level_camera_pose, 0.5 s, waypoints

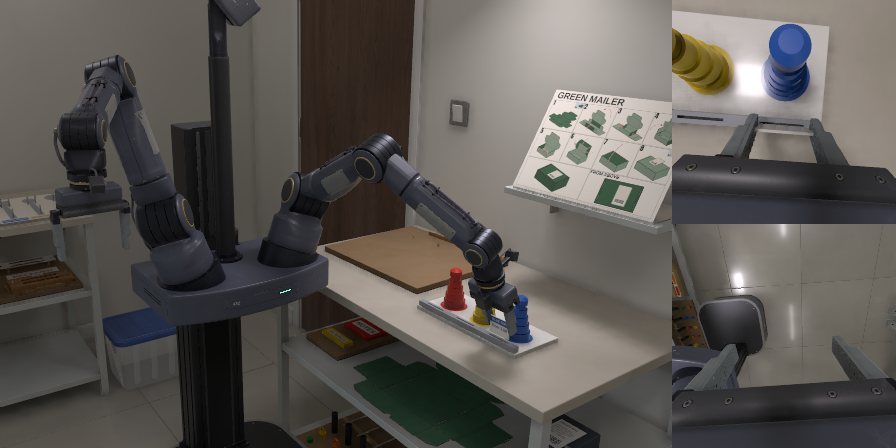R -456 428 1207, 0 100 0, -81 0 -59, 110. L 398 689 1440, 31 93 22, 57 0 -82, 59. Base. Camera 754, 0 30 96, 100 -1 0
R386607552500600500419500441110 L599672610531593522557500418059 B500500500

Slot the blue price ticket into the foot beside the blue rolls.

L600673611531593522557500418049
